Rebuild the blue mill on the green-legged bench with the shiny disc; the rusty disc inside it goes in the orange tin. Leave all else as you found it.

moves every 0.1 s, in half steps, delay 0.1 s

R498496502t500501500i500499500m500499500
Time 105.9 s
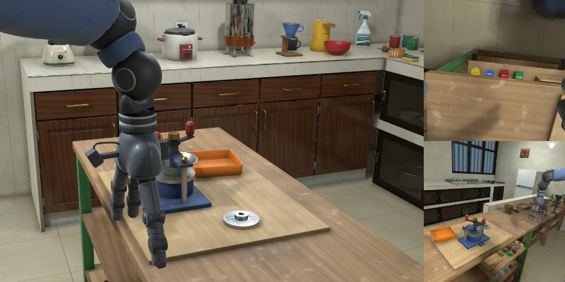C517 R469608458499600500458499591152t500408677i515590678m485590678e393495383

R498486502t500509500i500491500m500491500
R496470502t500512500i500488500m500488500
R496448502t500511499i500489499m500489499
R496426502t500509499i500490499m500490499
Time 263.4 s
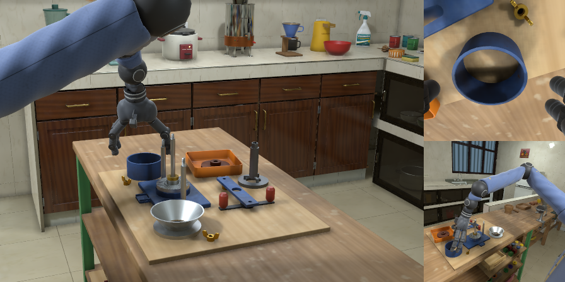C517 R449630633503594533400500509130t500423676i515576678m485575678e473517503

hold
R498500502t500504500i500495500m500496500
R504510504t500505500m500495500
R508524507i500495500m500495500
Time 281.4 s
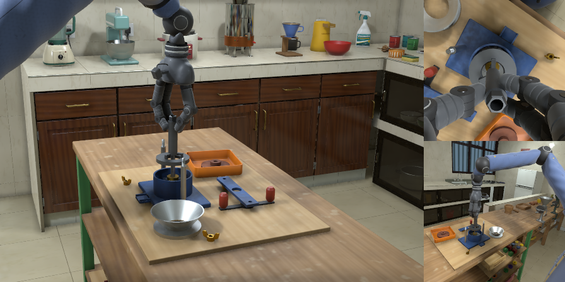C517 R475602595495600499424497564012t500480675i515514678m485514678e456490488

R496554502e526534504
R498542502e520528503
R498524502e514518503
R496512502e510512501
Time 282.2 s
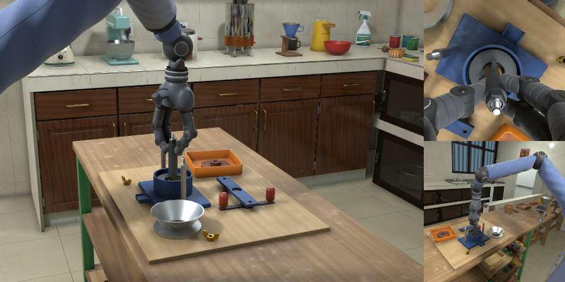C517 R475616595495600499424497564012t500479676i515514677m485513677e462497489

Rt500512495i500490496m500490496
Rt500504499i500496499m500497499
Rt500499500i500501500m500501500
R498492502t500498500i500502500m500502500
R496474502t500497500i500503500m500503500
R496450500t500496500i500504500m500504500
R496430500t500487500i500516499m500516500e476470494
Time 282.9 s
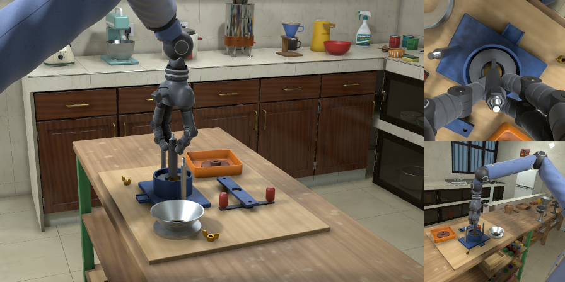C517 R475614595495600499424497564018t500476676i515517678m485516678e462496489

R498424498500498500500t500480500i500523499m500523500e470464496
R497442486500488500500t500474500i500528500m500527500
R500470468500478500500t500473500i500528500m500529500
R503500450500470498500t500472500i500528500m500529500
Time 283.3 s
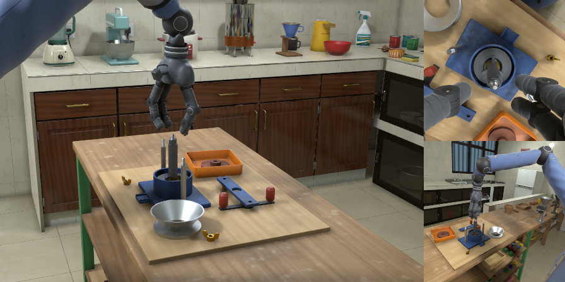C517 R475599592495600500420497559066t500453676i515542678m485540678e455488484

R502518438500466498500t500471500i500528500m500529500
R500528436500464498500t500476500i500522500m500524500
R500532436500462498500t500487500i500517500m500517500e500506448
R502536438500462498500t500494500e500508450
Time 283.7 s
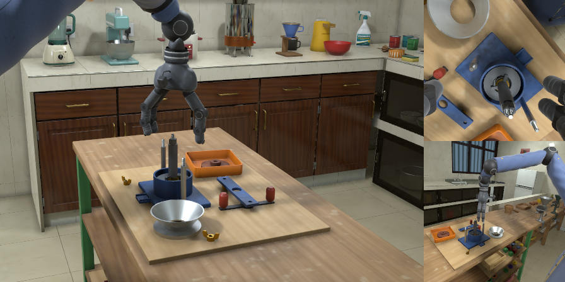C517 R476604578497600499407497536131t500420677i515574678m485574679e455489472

R502536440500464498500t500499500e507516450
R502540442500464498500i500501500e524540444
R502542442500464498500t500501500e526548442
R502544440500462498500
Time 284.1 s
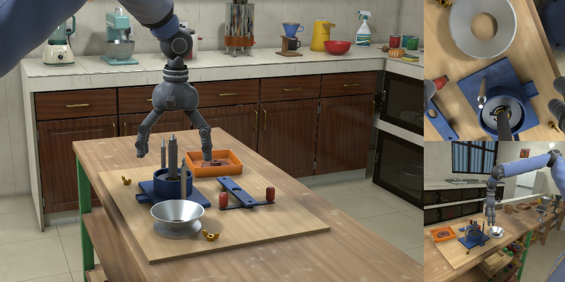C517 R478613565498600499400498508140t500417677i515580678m485580679e458496459

R500542442500462498500
R500544446498464498500e522546447
R500546448498464498500e526556450
R501544456500468498500
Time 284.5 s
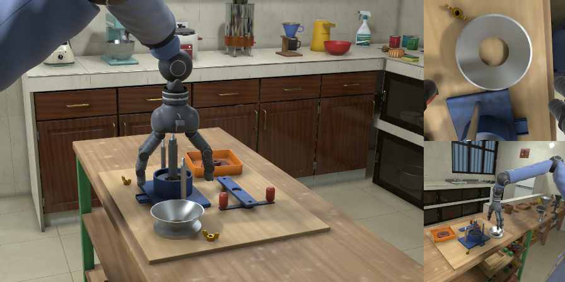C517 R479623552499600499402499478139t500418677i515580678m485580679e461504448

R500536468500476498500
R497520484498486498500
hold
R498498502
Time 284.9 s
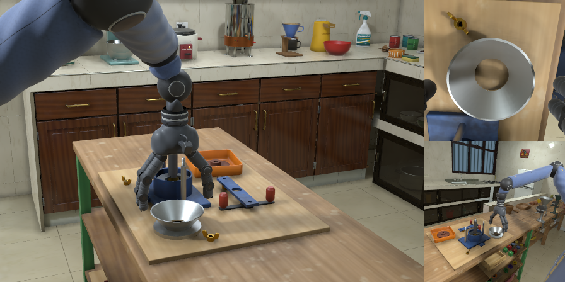C517 R479630546501600499407500463139t500418677i515580678m485580679e462507444

R498498502500500500500
R498498500
hold
hold
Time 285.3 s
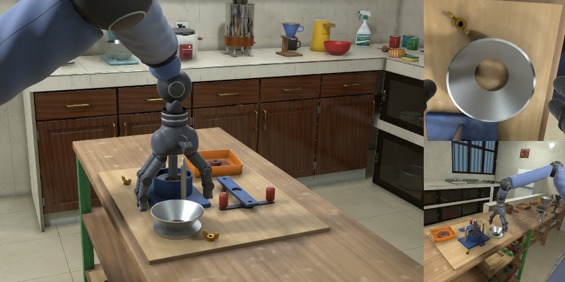C517 R479631546500600499407500463139t500418677i515580678m485580679e462508444

hold
R496494502
hold
R498496502
hold
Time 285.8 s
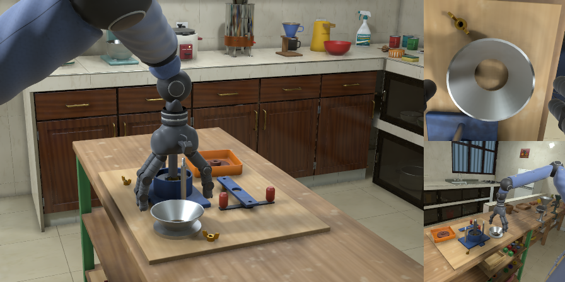C517 R479630546500600499407500463139t500418677i515580678m485580679e462507444

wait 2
R502510504t500505500i500496500m500496500
R506526504
R504540504i500496500
R500546502t500502500i500496500m500497500e526542502
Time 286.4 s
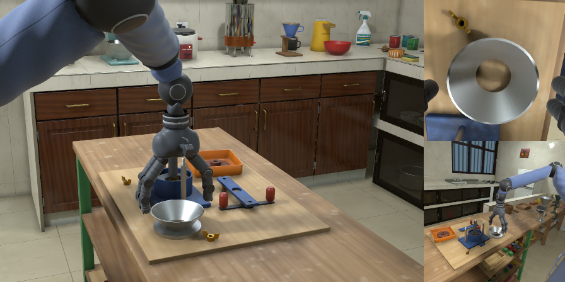C517 R480634546500600499407500463131t500423677i515577678m485576679e465511446

R498538500500500500500t500502500i500496500m500497500e526548496
R496526500t500502500i500496500m500497500e523542494
R496512502t500503500i500496500m500497500
Rt500503500i500496500m500497500
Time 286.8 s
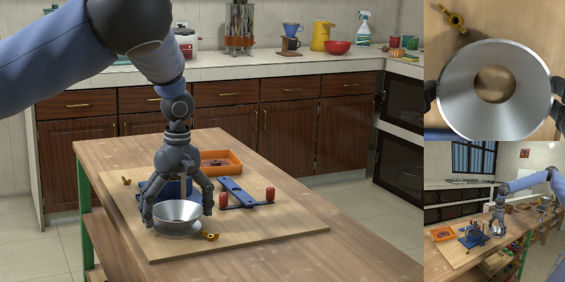C517 R480642546500600499407500463126t500425677i515573678m485573679e468517446

Rt500503500i500496500m500497500
Rt500503500i500495500m500497500
Rt500498500i500495500m500496500
Ri500495500
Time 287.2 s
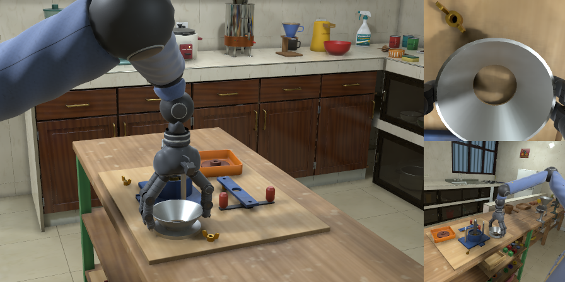C517 R480643547500600499407500463118t500428677i515567678m485570679e469518446

Ri500495500m500496500
Ri500499500m500496500
Ri500501500
Rm500496500
Rm500496500
Rt500504500i500499500m500501500
Rt500509500i500495500m500498500
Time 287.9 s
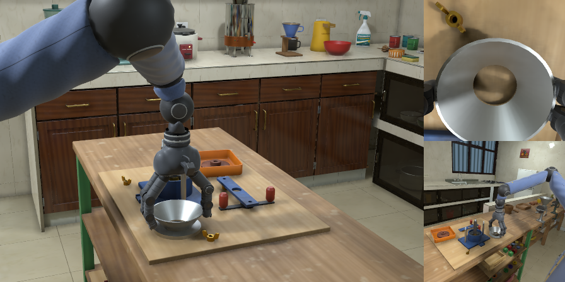C517 R480643547500600499407500463117t500425677i515565678m485563678e469518446

Rt500514501i500492501m500494501
Rt500514501i500490501m500489501
Ri500490501
R498488500t500513501i500488500m500488500
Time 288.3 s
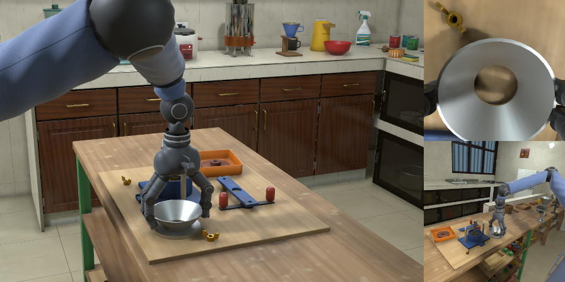C517 R480643547500600499407500463110t500430677i515563678m485563678e469518446

R498476500
R496454502
R496432506
R497414514t500514501i500491501m500491501e476460498
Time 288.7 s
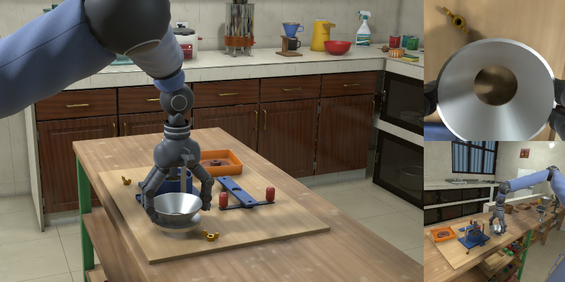C517 R480634547500600499407500463109t500430677i515562678m485562678e466514444

R497404520e469446510
R494400532e466438524
R493404542500498500500e470442532
R492410554e479452543
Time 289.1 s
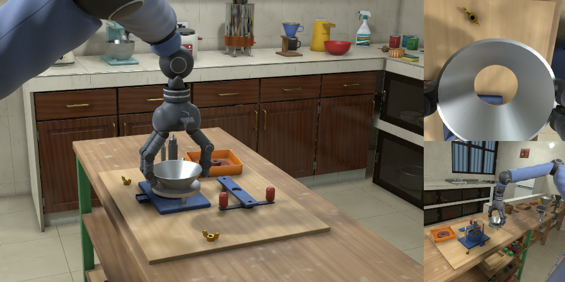C517 R480615552500600499407500463110t500430677i515563678m485562678e461504447

R492420564e486460555
R491434574e489466567
R490442584e493470576
R488452589e496476582
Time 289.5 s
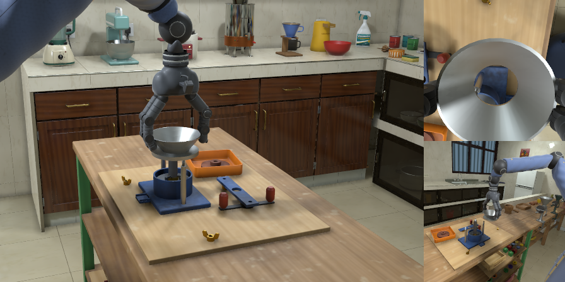C517 R478599567500600499407500462110t500430677i515563678m485562678e456493459

R487464593e498482586
R487480593
R488494589500498500500
R489512565
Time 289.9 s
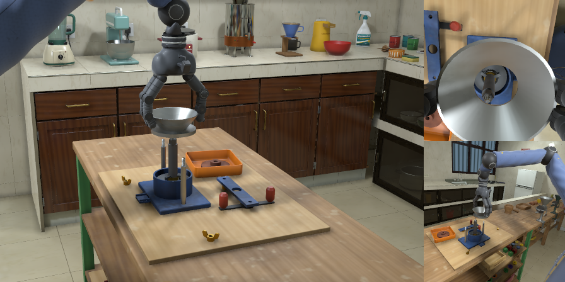C517 R476593587500600499407499462110t500430677i515563678m485562678e455489478

R493528540
R497550516e523528514
R498572502e532538506
R496584498e536546505
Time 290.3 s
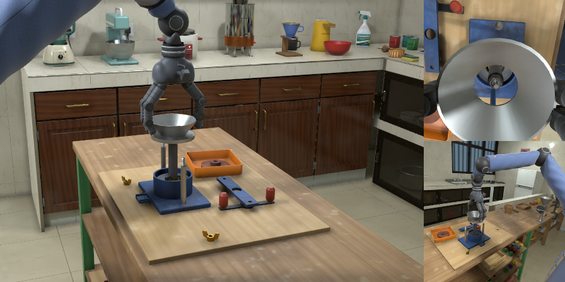C517 R475605595500600498408499462110t500430677i515563678m485562678e459494488

R496588502e538548507
R496568502e530540506
R496546500e520530503
R496522500
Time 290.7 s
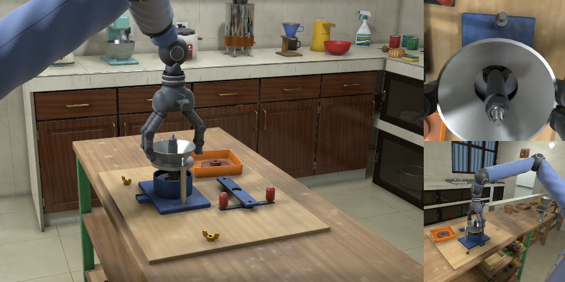C517 R475621595500600499408499461110t500430677i515563678m485562678e465502490

hold
R498498502
hold
hold
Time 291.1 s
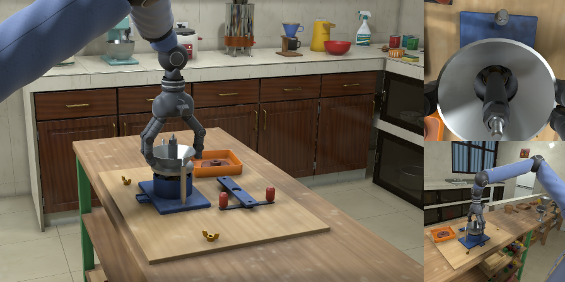C517 R475622595500600499408499461110t500430677i515563678m485562678e466503490

hold
R496506502
R496514502500502498500
R498516502
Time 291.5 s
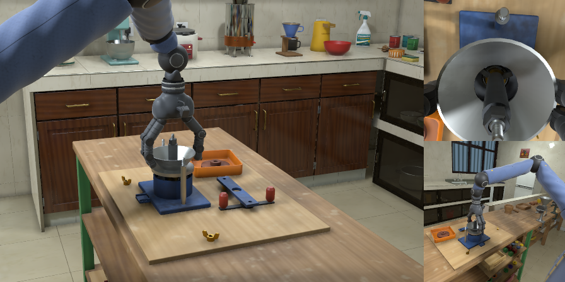C517 R475624595500600499407500462110t500430677i515563678m485562678e467504491

R498512500
R496508500
R496504502
R498504502
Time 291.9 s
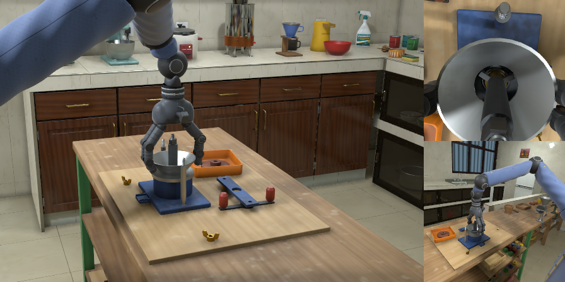C517 R475627595501600499407500462110t500430677i515563678m485562678e468505491

R498502500
R498500500
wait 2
Rt500507501i500495501m500495501
R496496502t500499500i500500501m500500501
Rt500498500i500501500m500501500
Rt500498500i500502500m500502500
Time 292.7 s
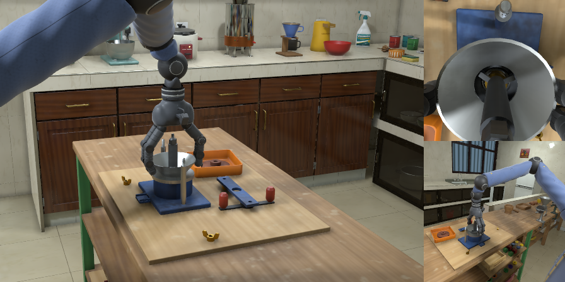C517 R475628595500600499407500462114t500428676i515564678m485564679e468506491

Rt500498500i500503500m500503500
Rt500494500i500510500m500509500
Rt500485500i500516500m500516500
R498494500t500488500i500517499m500517499
R498476500t500494500
